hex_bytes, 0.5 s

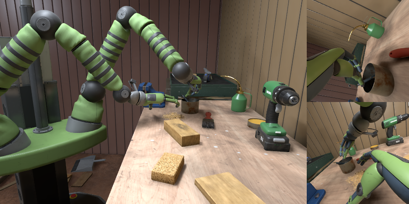R 48 280 1024, 36 57 74, 93 -23 -28, 118, tips 15 -28 141, 23 110 144, 6 110 144. L 190 236 1106, -11 74 66, -81 31 -49, 24, tips 15 -22 147, 23 -61 144, 6 -60 144. Camera 335, 0 24 97, 100 0 0

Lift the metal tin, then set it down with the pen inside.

80080080080080080000080080080080080080080080080083781F8F8800800800CB3800800800800800800800800800
